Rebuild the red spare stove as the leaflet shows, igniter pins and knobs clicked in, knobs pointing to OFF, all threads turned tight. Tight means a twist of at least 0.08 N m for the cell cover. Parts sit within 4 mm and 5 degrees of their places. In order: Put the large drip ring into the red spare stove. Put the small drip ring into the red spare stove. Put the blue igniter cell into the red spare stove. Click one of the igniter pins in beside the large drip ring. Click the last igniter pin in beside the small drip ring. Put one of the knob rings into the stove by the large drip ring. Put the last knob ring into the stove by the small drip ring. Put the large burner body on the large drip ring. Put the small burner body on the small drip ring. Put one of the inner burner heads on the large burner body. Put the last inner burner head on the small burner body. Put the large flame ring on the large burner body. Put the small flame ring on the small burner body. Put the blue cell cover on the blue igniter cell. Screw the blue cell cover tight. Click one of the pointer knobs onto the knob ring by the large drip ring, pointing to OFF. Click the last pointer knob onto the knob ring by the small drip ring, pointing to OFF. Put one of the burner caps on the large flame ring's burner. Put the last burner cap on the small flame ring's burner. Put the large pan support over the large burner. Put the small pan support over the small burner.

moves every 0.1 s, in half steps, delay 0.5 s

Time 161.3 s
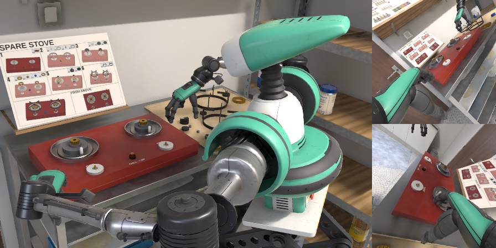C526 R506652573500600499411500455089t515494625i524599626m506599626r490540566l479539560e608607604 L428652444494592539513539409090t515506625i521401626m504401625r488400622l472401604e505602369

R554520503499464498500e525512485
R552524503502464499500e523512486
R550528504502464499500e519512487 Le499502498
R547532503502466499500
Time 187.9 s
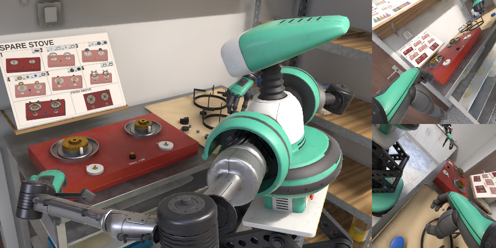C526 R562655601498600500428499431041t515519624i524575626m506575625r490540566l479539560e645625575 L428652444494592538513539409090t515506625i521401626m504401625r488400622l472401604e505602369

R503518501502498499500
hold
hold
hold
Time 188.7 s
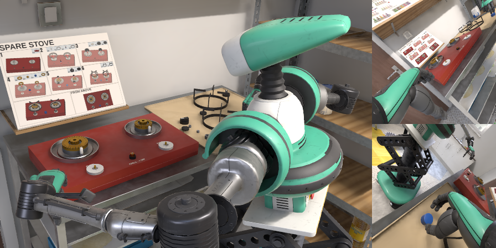C526 R579669606500600500448500415041t515519624i524575626m506575625r490540566l479539560e647623572 L428652444494592538513539409090t515506625i521401626m504401625r488400622l472401604e505602369

R500520500
R500514500
R500508500
R500502500
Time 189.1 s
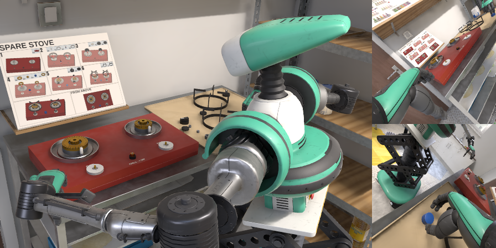C526 R579671606500600500448500415041t515519624i524575626m506575625r490540566l479539560e647623572 L428652444494592538513539409090t515506625i521401626m504401625r488400622l472401604e505602369

hold
Rt500503500i500497500m500497500
Rt500505500i500495500m500495500
Rt500505500i500495500m500495500
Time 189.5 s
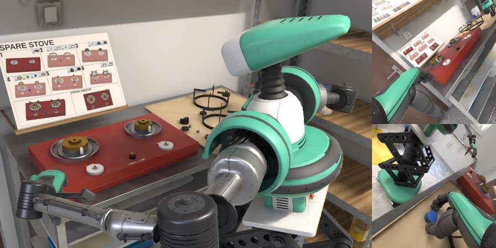C526 R579675606501600500448500415041t515519624i524575626m506575625r490540566l479539560e647623572 L428652444494592538513539409090t515506625i521401626m504401625r488400622l472401604e505602369

Rt500505500i500495500m500495500
Rt500504500i500495500m500495500
Rt500504500i500495500m500495500
Rt500501500i500499500m500499500
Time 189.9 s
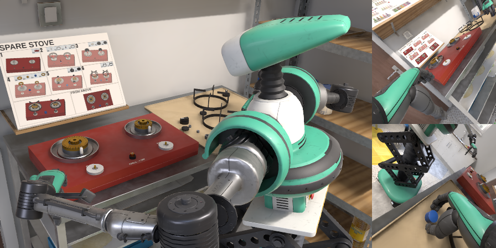C526 R579676606501600500448500415038t515520624i524573626m506574625r490540566l479539560e647623572 L428652444494592538513539409090t515506625i521401626m504401625r488400622l472401604e505602369

Rt500508498i499497499m500497499r500500499l500500499
Rt501516496i499493498m500494497r500500497l500500497
Rt502521494i499490497m500491496l501500497
R500498500r500500497
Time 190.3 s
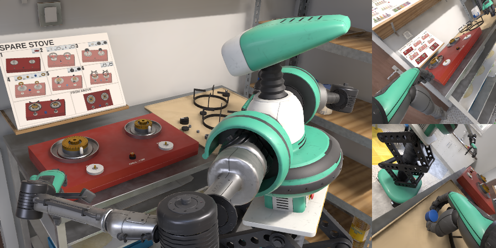C526 R579676606501600500448500415028t515525625i524567626m506568626r490540566l479539560e647623572 L428652444494592538513539409090t515506625i521401626m504401625r488400622l472401604e505602369

R500486500t502520494i499489497m499490496r500500497l501501498
R500472500l500500498
R502466499i498490497r500500497l500500498
R502466499m500490497r500500497l500500498
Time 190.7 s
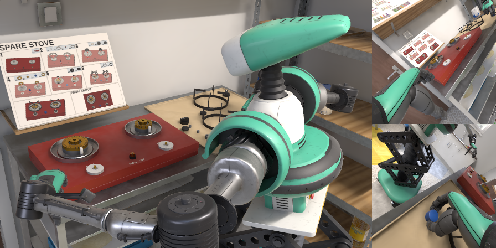C526 R579676606501600500448500415025t515527624i524566625m506567625r490540564l478539558e647623572 L428652444494592538513539409090t515506625i521401626m504401625r488400622l472401604e505602369

R500478500
Rr500501498l500501498e498506501
hold
hold
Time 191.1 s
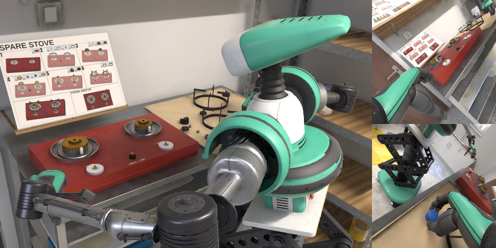C526 R579672606501600500448500415024t515527624i524566625m506567625r490540561l479540555e647623572 L428652444494592538513539409090t515506625i521401626m504401625r488400622l472401604e505602369

R491482492r499501499l500501499
R480464484500498500500
R460460469500494500500
R441466457498492501500r500501499l500500499
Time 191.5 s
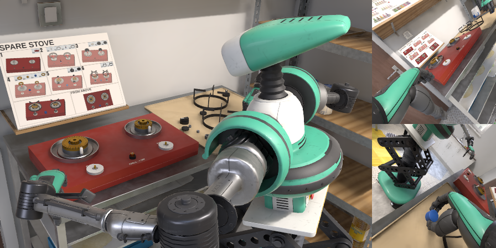C526 R579668606501600500448500415024t515527624i523566625m506566625r491541558l479541553e647623572 L428652444494592538513539409090t515506625i521401626m504401625r488400622l472401604e505602369

R428476449498492501500e479500530
R419482443500492500500
R416486440500492500500
R416488438498492501500
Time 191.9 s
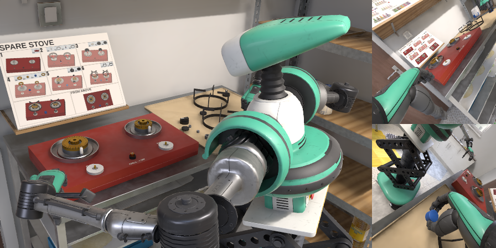C526 R576663604501600500449501414024t515527624i523566625m506566625r490542557l478542552e647622573 L428652444494592538513539409090t515506625i521401626m504401625r488400622l472401604e505602369

R416488438499494503500
R416488438501494502500
R416490438501492502500
R416490438499492503500
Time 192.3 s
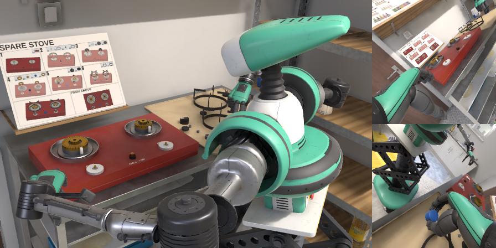C526 R560658592501600500455501411024t515527624i523566625m506566625r490542556l478542551e642621580 L428652444494592538513539409090t515506625i521401626m504401625r488400622l472401604e505602369

R416488438499492503500
R416488438499492503500
R416488438499492503500
R416488438499492503500e396460529
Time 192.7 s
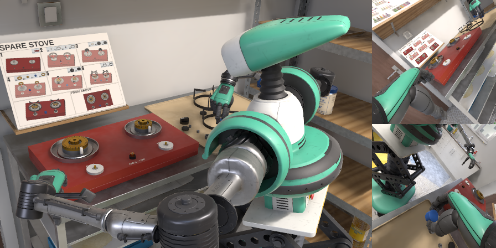C526 R541656579501600501460501409024t515527624i523566625m506566625r490542556l478542551e631615592 L428652444494592538513539409090t515506625i521401626m504401625r488400622l472401604e505602369

R414488439501494502500
R414488440501494502500
R416488438499492503500
R414488439499492503500e391472489
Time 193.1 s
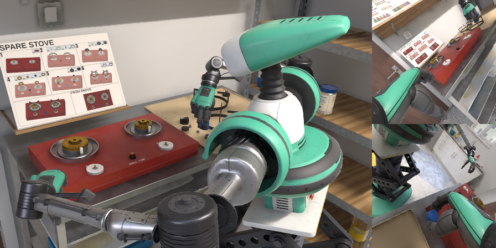C526 R523653565501600500466501406024t515527624i523566625m506566625r490542556l478542551e612608602 L428652444494592538513539409090t515506625i521401626m504401625r488400622l472401604e505602369

R414488439499492503500e394474479
R416488438499492503500e397480472
R416486438499494503500e401484464
R416490440501494502500e403492457
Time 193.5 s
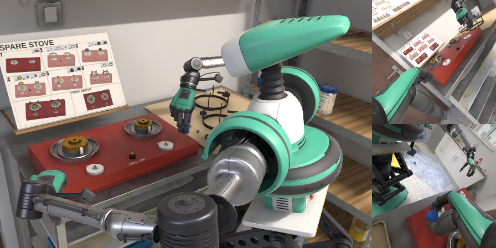C526 R505651552502600501471501404024t515527624i523566625m506566625r490542556l478542551e588599607 L428652444494592538513539409090t515506625i521401626m504401625r488400622l472401604e505602369

R414494440501492502500e407496449
R419502443499492503500e414500445
R433518453499494503500
R450532466501496502500
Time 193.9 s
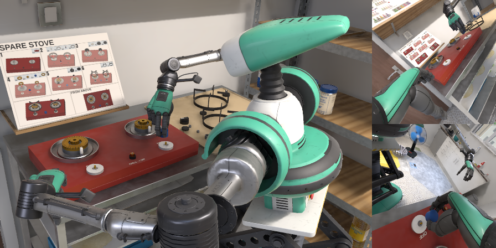C526 R486649538501600500477501403024t515527624i523566625m506566625r490542556l478542551e564594602 L428652444494592538513539409090t515506625i521401626m504401625r488400622l472401604e505602369

R471534484501498502500
R489530498
R498518501
hold
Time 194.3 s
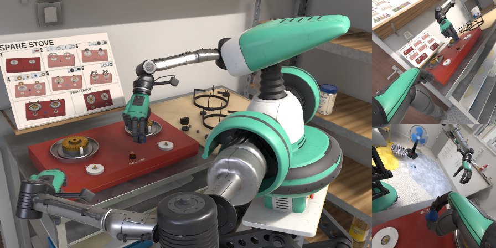C526 R469649525502600500483501401024t515527624i523566625m506566625r490542556l478542551e544593591 L428652444494592538513539409090t515506625i521401626m504401625r488400622l472401604e505602369

R501500502501500502500
hold
hold
R501502502
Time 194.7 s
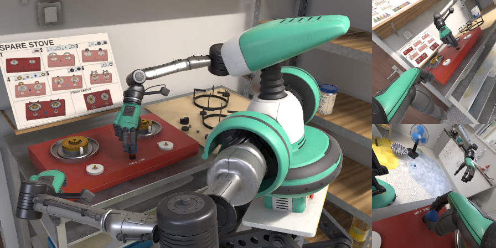C526 R464656522501600501484501401024t515527624i523566625m506566625r490542556l478542551e536597586 L428652444494592538513539409090t515506625i521401626m504401625r488400622l472401604e505602369

R501506502
R503510501502500499500
R501510502
R500510500
R500510500
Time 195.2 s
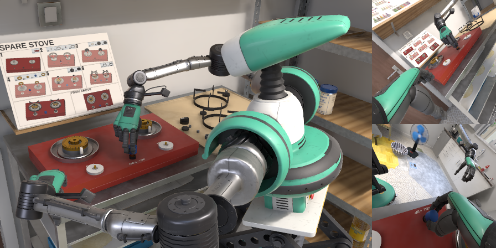C526 R464656522500600501484501401024t515527624i523566625m506566625r490542556l478542551e536597586 L428652444494592538513539409090t515506625i521401626m504401625r488400622l472401604e505602369

R502510499
R502510499
hold
hold
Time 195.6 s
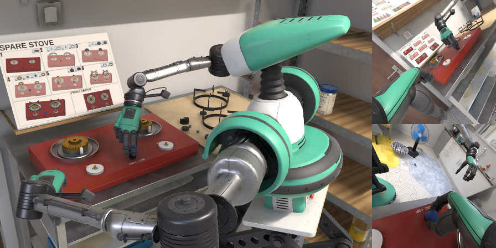C526 R464658522501600502484502401024t515527624i523566625m506566625r490542556l478542551e536598586 L428652444494592538513539409090t515506625i521401626m504401625r488400622l472401604e505602369

R501502502500528500500e514480510
R501502502500556500500
R501500502500572500500e532444512
R500500500500580500500
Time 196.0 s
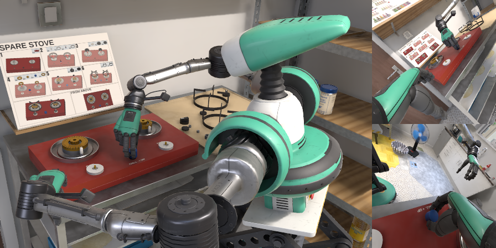C526 R464660522501600502484502401024t515527624i523566625m506566625r490542556l478542551e536599586 L428652444494592538513539409090t515506625i521401626m504401625r488400622l472401604e505602369

R500502500498578501500e519404475
R501502497498570501500e508384442
R501502497500562500500e499372403
R501502496500560500500
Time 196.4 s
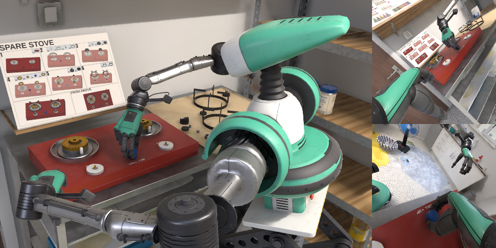C526 R464660522501600502465502406024t515527624i523566625m506566625r490542556l478542551e539595588 L428652444494592538513539409090t515506625i521401626m504401625r488400622l472401604e505602369

R503502497500556500500e495396348
R504502499501550497500e497436380
R504504499501548497500e496476438
R502504499500550500500e494502489
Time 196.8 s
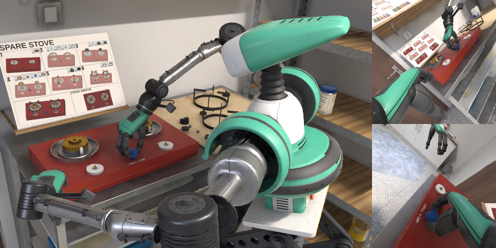C526 R464660522501600500420501440024t515527624i523566625m506566625r490542556l478542551e543575583 L428652444494592538513539409090t515506625i521401626m504401625r488400622l472401604e505602369

R502504499500568500500e484524520
R503504497499590498500e465542529
R503504497499602498500e451558525
R503504497499604498500e440574516
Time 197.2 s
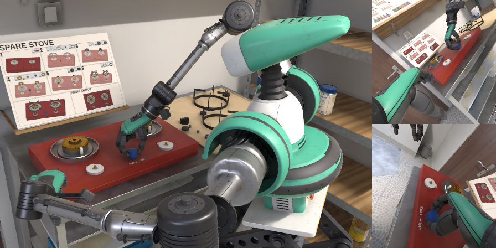C526 R464660522502600500402501478024t514527624i523565625m506567625r490542556l478542551e542554555 L428652444494592539513539409090t515506625i521401626m504401625r488400622l472401604e505602369

R503504497499604498500e434592512
R503504497499606498500e434600499
R504504499499606496500e444586477
R503504497497604497500e453586474 Le500502500
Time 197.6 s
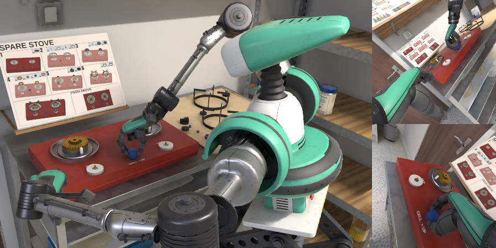C526 R464660523501600499404501530024t515527624i524566625m506567625r490542556l478542551e539558557 L428652444494592538513539409090t515506625i521401626m504401625r488400622l472401604e505602369

R505502496497604497500e456606481
R506504498497604497500e464610481
R506504498499592496500
R506504498499576496500e487524467
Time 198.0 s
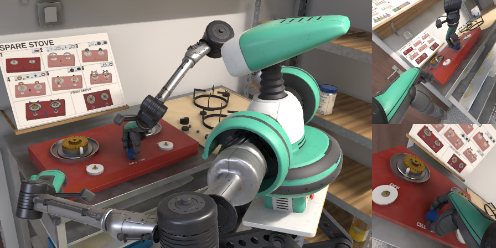C526 R464660523499600499454501589024t515527624i524566625m506567625r490542556l478542551e526575559 L428652444494592538513539409090t515506625i521401626m504401625r488400622l472401604e505602369

R505504496499546496500
R503504497497518499500
hold
hold
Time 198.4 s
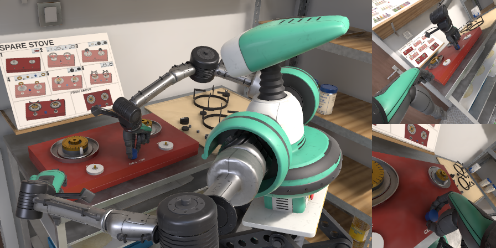C526 R464660522498600499530502595024t516527624i524566625m506567625r490542556l478542551e517595555 L428652444494592538513539409090t515506625i521401626m504401625r488400622l472401604e505602369

Rt499517495i499492498m500492497r500501500
Rt500507499i500497500m500496499
Rt500499500i500501500m500501500r500499500
Rt500499500r500499500
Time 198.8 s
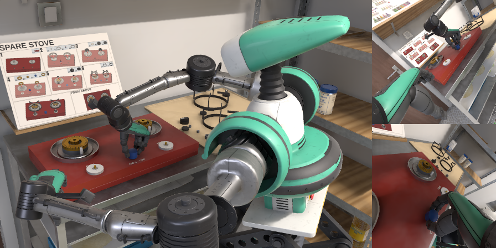C526 R464660522498600500563501578024t517527624i524566625m506566625r490542556l478542551e515598550 L428652444494592538513539409090t515506625i521401626m504401625r488400622l472401604e505602369

Rt500499500i500502500m500502500
Rt500498500i500502500m500502500
R502500499t500496500i500504500m500505500
Rt499492500i499509500m500508500r500499502l500499501
Ri500507500m500507500r500499506l501498505
Rt499496500r500499505l501499504
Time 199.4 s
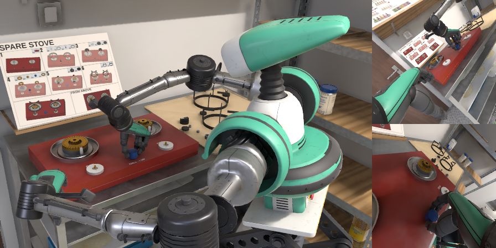C526 R464661522498600500563502578028t517525625i524568625m506568625r490542556l478542551e516599550 L428652444494592538513539409090t515506625i521401626m504401625r488400622l472401604e505602369

Ri500501500l500499503
Rr500500502l501498503
Rr500500502
R499498503501500497500r500500502l501499502
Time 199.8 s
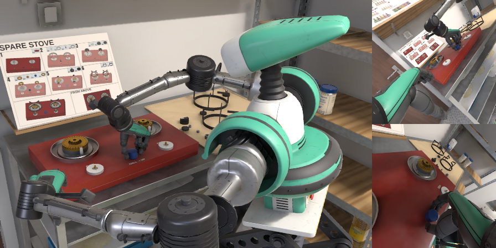C526 R464661522498600499563502578041t516519625i524575625m506574625r490541557l478541551e515599550 L428652444494592538513539409090t515506625i521401626m504401625r488400622l472401604e505602369

R498500505503498497500r500500502e499494490
R498502505501476497500r500500502l500501501e501494504
R499500503500450500500r500500502e504506524
R500498500500424500500l500501501e510512543
R500498500501404502500
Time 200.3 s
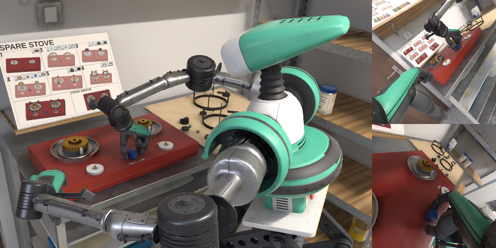C526 R464661522499600499563502578045t516516625i524577625m506577625r490541563l479538557e516599550 L428652444494592538513539409090t515506625i521401626m504401625r488400622l472401604e505602369

R499498498501396502500l500500501
R497498499503394501500
R499498498501394502500e540466567
R499498498501394502500
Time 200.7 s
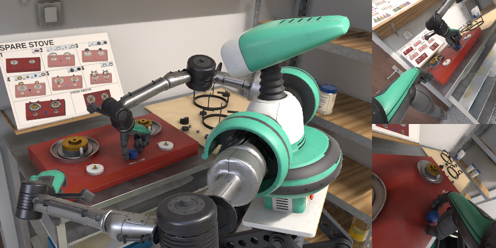C526 R463661523500600500540500592045t516516625i524577625m506577625r490541565l479539559e516599552 L428652444494592539513539409090t515506625i521401626m504401625r488400622l472401604e505602369

R501498497501394502500
R502500499500394500500e560492577
R500498500500394500500
R500498500500394500500e559508562
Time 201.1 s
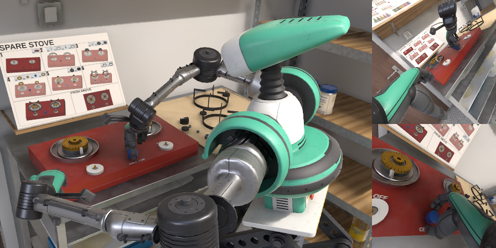C526 R463661523500600500463500593045t516516625i524577625m506577625r490541566l479539559e521596564 L428652444494592539513539409090t515506625i521401626m504401625r488400622l472401604e505602369

R502500499498402501500
R501498502498412501500
R499500503498418501500e525516523
R499500503498422501500
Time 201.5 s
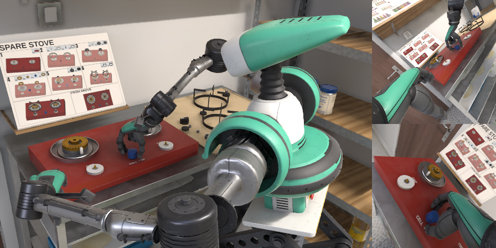C526 R463661522500600501407500537045t516516625i524577625m506577625r490541566l479539560e532592580 L428652444494592539513539409090t515506625i521401626m504401625r488400622l472401604e505602369

R499500503498424501500
R498498501498422501500e493566504
R501500502499416498500e478588491
R501502502499408498500
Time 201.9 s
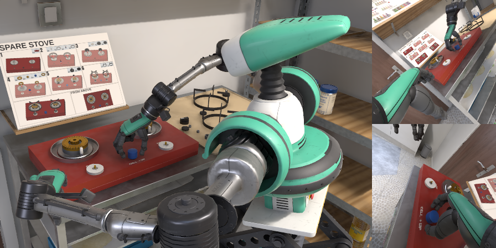C526 R464661522500600501406501466045t516516625i524577625m506577625r490541566l479539560e542594591 L428652444494592538513539409090t515506625i521401626m504401625r488400622l472401604e505602369

R501502502499400498500
R502500499500394500500
R504500499500392500500e433506426
R502500499502392499500e431486414
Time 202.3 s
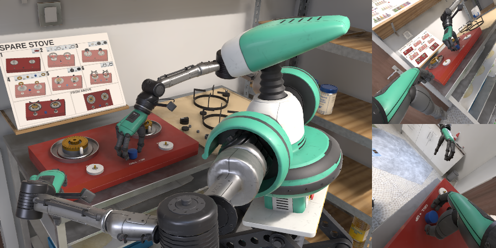C526 R464661522500600501442500419045t516516625i524577625m506577625r490541566l479539560e543602593 L428652444494592538513539409090t515506625i521401626m504401625r488400622l472401604e505602369

R500500500502394499500
R502502499502394499500e442482399
R503500501504392501500
R501498502504396501500e466468406
